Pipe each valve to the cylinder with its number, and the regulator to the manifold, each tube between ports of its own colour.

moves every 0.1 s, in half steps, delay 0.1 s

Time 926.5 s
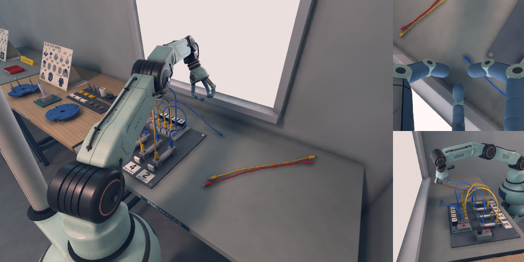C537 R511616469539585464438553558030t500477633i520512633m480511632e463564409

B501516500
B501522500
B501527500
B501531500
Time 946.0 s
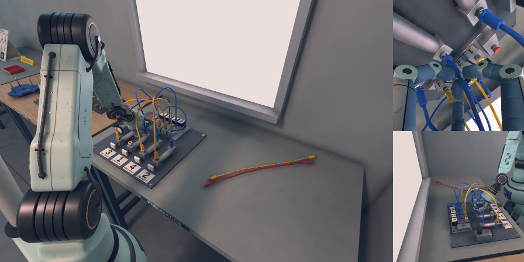C537 R434648459523580556527440575014t500485632i514507633m487507633e429527376

R503498503489498509500i495498500m505498500
R500500503493498507500i496498500m504498500
Ri495498500m505497500
Ri495497500m505497500
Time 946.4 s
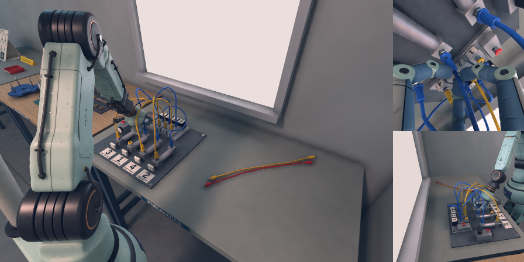C537 R434647459518585550529447580010t500481632i509505633m491505633e430526375

R501502499i495497499m505497499
R500506497t500502500i497499498m503499498
R500508497t500505498i492497494m508497494
R499512499t500506501i497500499m503500499
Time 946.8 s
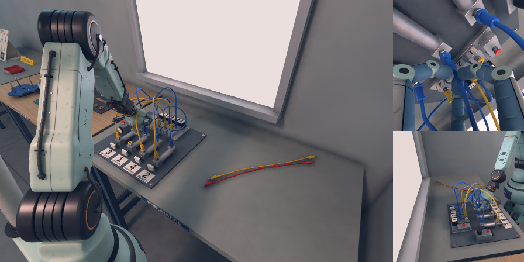C537 R434647459518585550529447580008t500482632i508503634m492503634e430525374

R500514500t500505501i498501500m502501500
R500516500t500504501
R501520501t500504501
R501522501t500504501i499499499m501499499
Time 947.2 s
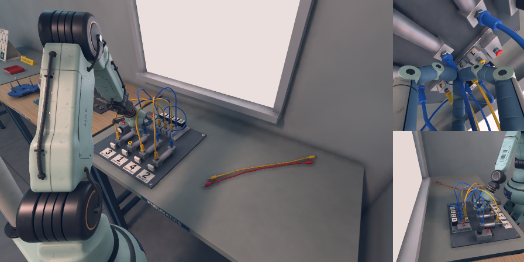C537 R434648459518585550529447579004t500489632i508505633m492505633e430526375

R500520503t500502501
R502524504t500501499i494495496m506495496
R503526506t500503497i490491493m510492493
Rt500505496i487490490m513490490
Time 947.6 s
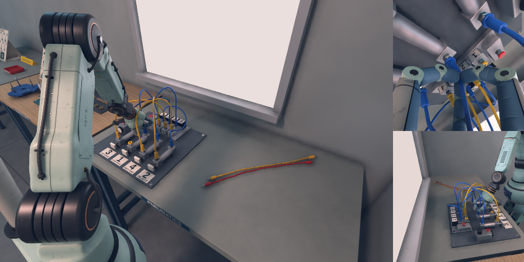C537 R433650458518585550529447579003t500493630i507507632m492507632e430527376

Rt500505498i488490492
hold
Rm512491493
R503516506
R502506504t500500501i494494496m507495496
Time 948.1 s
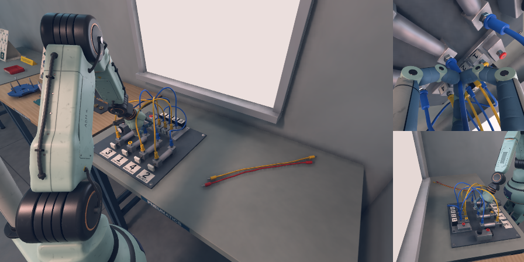C537 R433650458517585550529447580001t500493628i507507630m492506630e430527376

R499496499t500491503i504500500m496501500
R495486485501498499500t500485505i512505502m489505502
R488478469501496499500t500485503i513506502m487506502
R473476456500494500500t500492501i510505501
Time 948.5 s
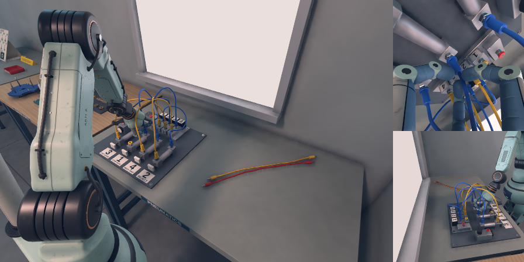C537 R433648456517585550528447580018t500482632i514509631m486508632e430525374

R461480445497490503500i504502501m496502501
R447490437495486506500m499501500
R434498430490484510500
R435502423488484519500
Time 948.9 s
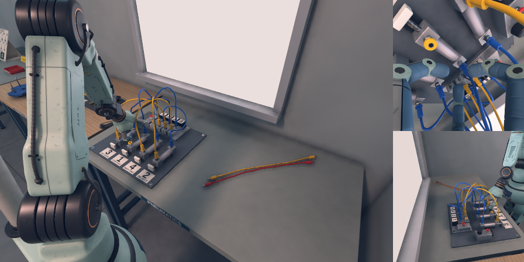C537 R423644443510586549523449583031t500477632i520512633m480512633e428519366

R448500418487488529500
R486496416487498532500
R523494414487506529500
R550494426490514529500
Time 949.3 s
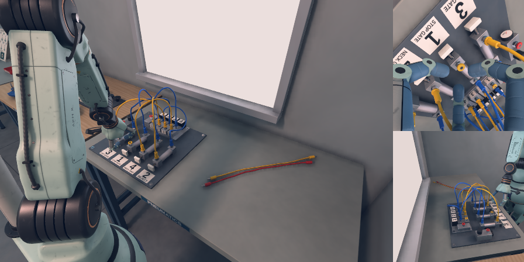C537 R415643425491590542527462589031t500477632i520512633m480512633e430513356

R568494443491522527500
R575494458492526526500
R578492464491528524500
R578492466492528523500
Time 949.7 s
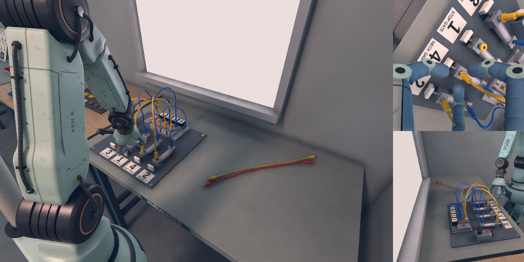C537 R429641414479590539548475584031t500477632i520512633m480512633e438509347

R580492468491528522500
R580492471489526520500
R580494471489526520500
R583498473488526522500
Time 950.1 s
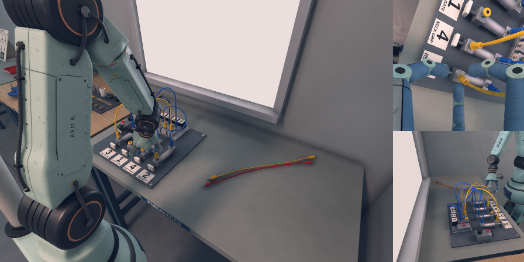C537 R446639407472588538567490574031t500477632i520512633m480512633e445509343

R587500475485526522500
R593506477482524522500
R597512479481520523500
R600518481478516523500
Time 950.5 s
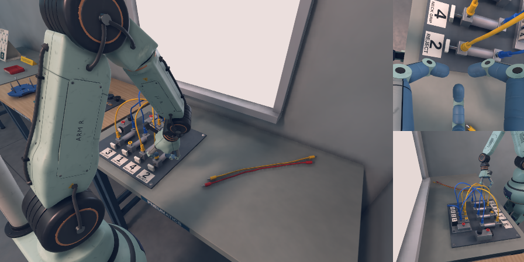C537 R466639401463586534579511560031t500477632i520512633m480512633e455511344

R601524486475514521500
R599532491472508518500
R600538493471504516500
R598542498469500512500
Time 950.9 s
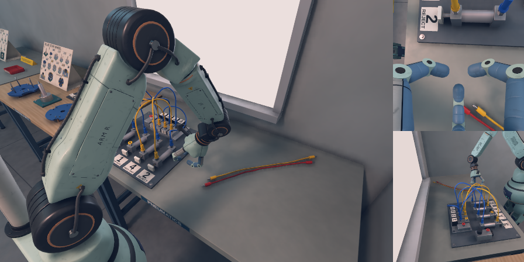C537 R487645398451585521580534549031t500477632i520512633m480512633e473522351

R595544501465498508500
R586544504466496504500
R575540505470496500500
R562532504474498495500
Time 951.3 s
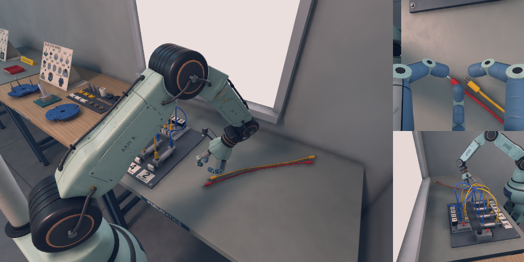C537 R507654397446584499577550539031t500477632i520512633m480512633e489540359

R554528504476498494500
R545524504481498494500
R543524504484500493500
R526514502491500495500
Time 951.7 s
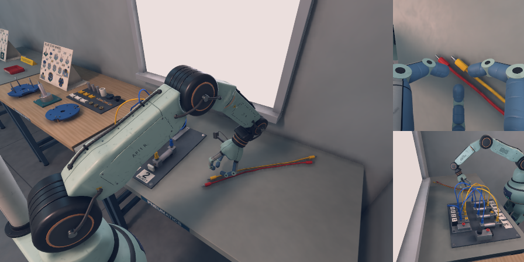C537 R519660397449584484578554531031t500477632i520512633m480512633e495554365

R508506500
R500500500
R500500500500500500500
hold
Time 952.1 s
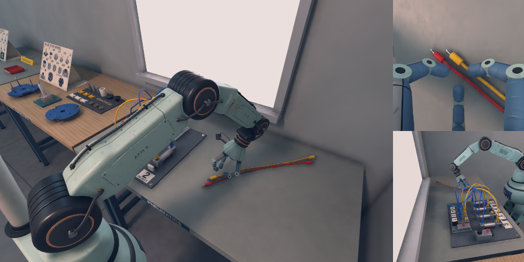C537 R522661397450585481579553530031t500477632i520512633m480512633e497558366

R497500500t500505500i496497500m504497500
R484502499
R470504497t500505500i495497500m504497500
R464504494t500503500i495497500m505498500
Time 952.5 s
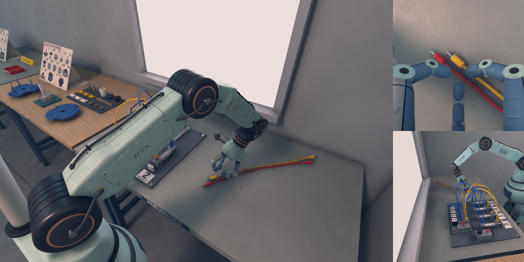C537 R519662397450585481579553530023t500481632i517510633m483510633e496557366

R464506494t500503500i495498500m505498500
R476510497t500503500i495497500m505498500
R493514499t500504500i495497500m505497500
R500516500t500504500i495497500m504497500
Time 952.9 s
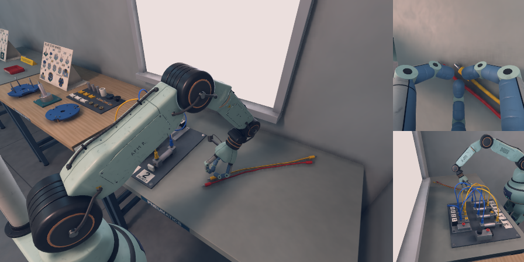C537 R513663396450585481579553530012t500485633i511506633m488507633e493553367

R500512500t500504500i495497500m505497500
R500508500t500504500i495497499m505497499
R500508500t500505500i496498499m505497499
R500512500t500505500
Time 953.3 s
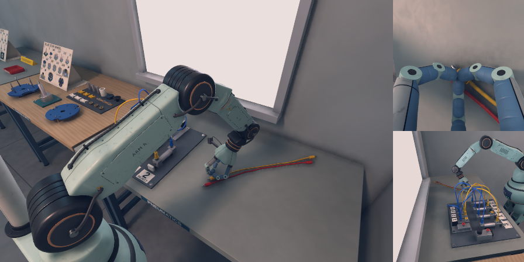C537 R513666396450585481579553530001t500490633i507503633m493504633e494555367

R500514500t500505500i497499499
R499508504t500502498i496498497m503499498
R496506510t500503497i495497496m504499498
R492506517
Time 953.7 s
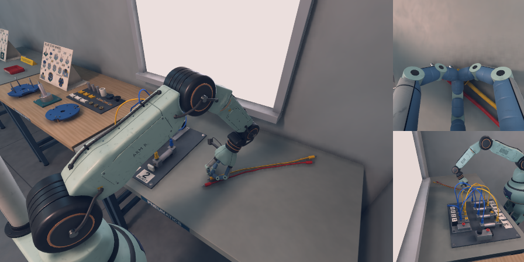C537 R513667397450585481579553530000t500491633i506503634m494502632e494556368

R489506523t500503498
R488506527i495498497
R488504527m504501498
R489504526t500502498
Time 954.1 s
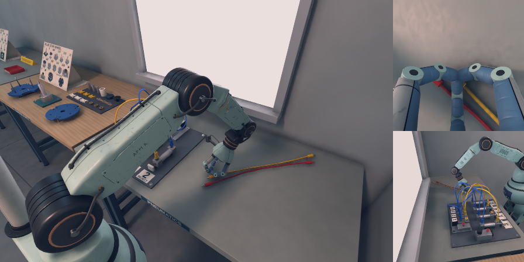C537 R511667402451585481579553530000t500491633i506503633m494501632e493557370

R491502522
R493492516
R500480508t500502499m504501499
R530472509t500499499i500500498m500502499
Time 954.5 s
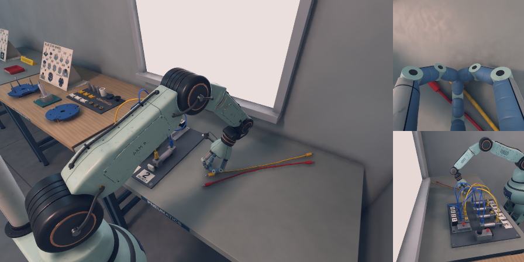C537 R510666405451585481579553530000t500491632i506503633m494502632e492558372

R557470512t500491500i508505499m492507500
R546484510t500486502i513508500m487510501
R519494504t500488501i513507501m487508501
hold
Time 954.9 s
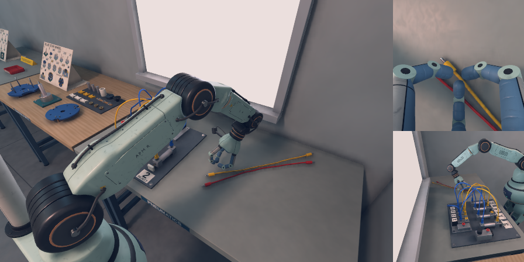C537 R519661407450585481579553530020t500480633i515508633m485510632e494561371

Rt500498499i504502500m497501500
Rm499500500
Rm500499500
Rt500507500i495498500m504497500
R488504489500506500500t500506500
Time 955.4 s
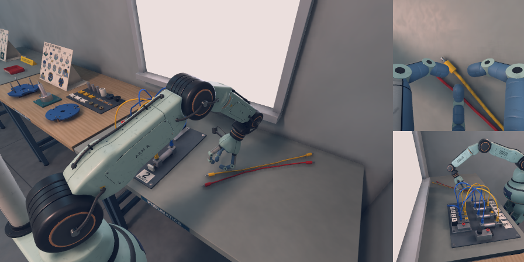C537 R518661407450585481579553530031t500477633i520511633m480512633e495561371

R477506475500510500500i495498500m505498500
R469506468500512500500t500503500i495497500m505498500
R471506470500512500500t500503500i495497500m505497500
R481510479t500504500i495497500m504497500
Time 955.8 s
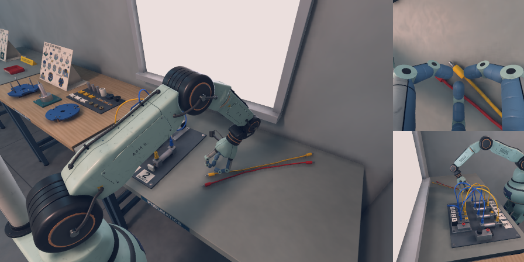C537 R513663402449585485581553524017t500483633i514508633m486509633e493556369

R493514493500502500500t500504500i495497500m504497500
R499514501t500504500i495497500m505497500
R500512500t500504500i495497500m505497500
R500510500t500505500i495497499m505497500
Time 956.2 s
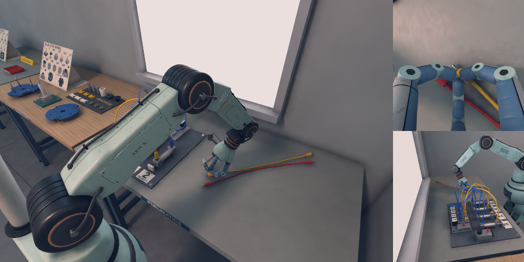C537 R512665401449585486582553522005t500488633i508505633m491505633e493555368

R500510500t500505500m505497499
R500510500t500505500m504498499
R500512500t500502499i496498498m503498498
R497510506t500503497i494497496m505498497
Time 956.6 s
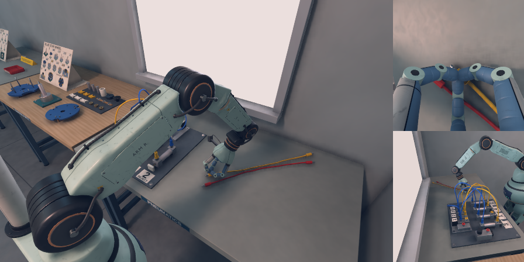C537 R512667400449585486582553522000t500492634i506504634m493502633e494556368

R495508511
R492508520
R491506527m505500499
R491506527t500503498
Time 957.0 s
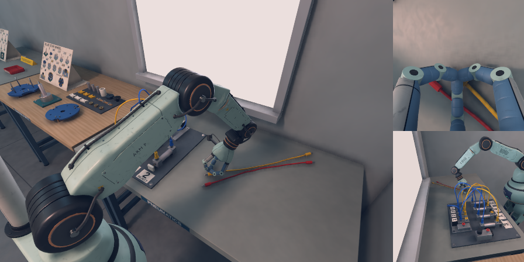C537 R511668404449585486582553522000t500491633i506503633m493501632e493557369

R492506529m505501498
R491506527i495498497m504501498
R491504524t500503498m504502498
R495494514i496498497
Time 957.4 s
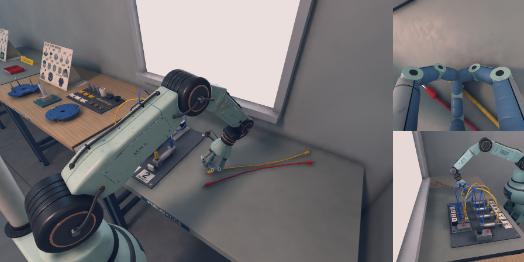C537 R509667409449585486582553522000t500491633i506503633m493501632e492559372

R502480507t500502498
R530470506t500499499i500500498m500503499
R558470508t500491500i508504499m492507500
R547484506t500486501i514508499m487510500
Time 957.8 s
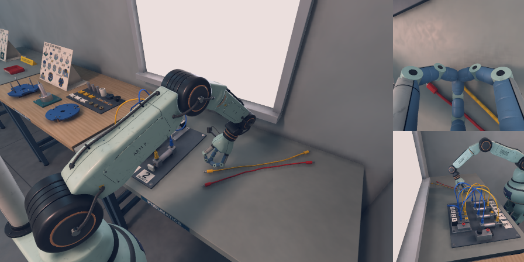C537 R513663411449585486582553522001t500490632i506504633m493504632e492559372

R518494501t500488500m488508500
Rt500493500m492504501
hold
hold
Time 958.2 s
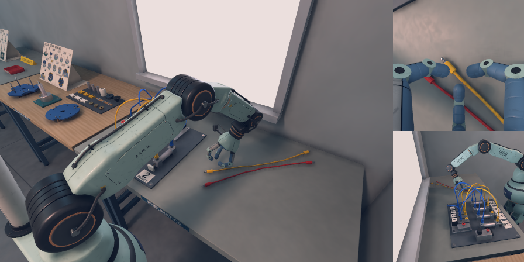C537 R517661412449585486582553522030t500477633i519511632m480512632e494562372

hold
R506500476500516500500t500501500m500499500
R507504455500528500500
R483516462500520500500
R457532484
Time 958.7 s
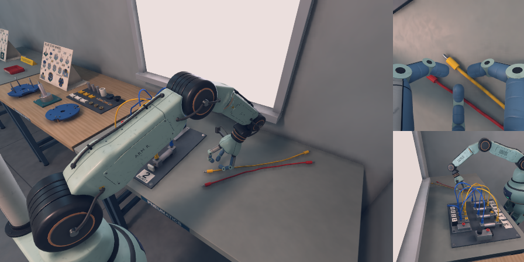C537 R518662407448585492584553513030t500477633i520511632m479512633e496559368

R459540497
R479536499t500505500i496498500m505498500
R494526497
R499514499t500504500i496498500m505498500
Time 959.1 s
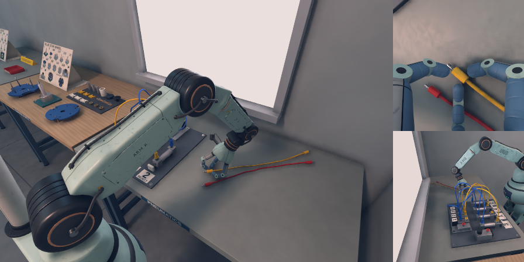C537 R511669405447585493584553511028t500478633i519511632m480511633e495558368

R499512499t500504500i496499501m504499501
R497514500t500499500i496499501m504499501
Ri496499501m504499501
Ri495499500m505499500
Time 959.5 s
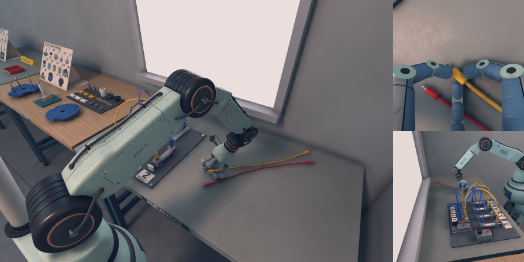C537 R511670405448585493584553511018t500481632i515507632m486506632e495558369

Rm500503500
Ri499502500m502502500
R496504499t500504498i495500497m506500497
R496496499t500503499
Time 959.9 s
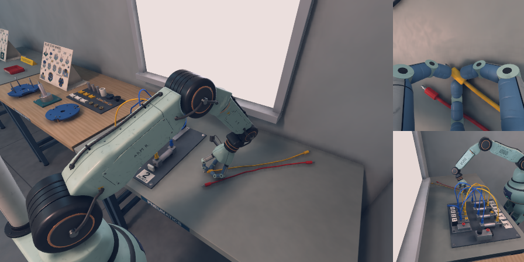C537 R512670405448585493584552511016t500480632i513504632m486505632e495558369

R497486500t500503499
R500474500i494499497m506499497
R500462500t500502500m506498497
R500458500t500502499i493498496m507498496
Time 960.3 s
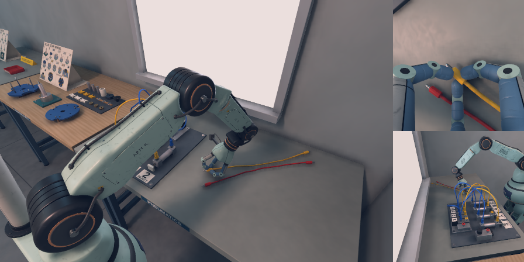C537 R511667405448585493584553511013t500483631i513505632m488505632e494556368

R500472500i492498496m508498496
Rt500502499i491497495m509497495
Ri491497494m509497494
Rt500502499i490497493m510497493
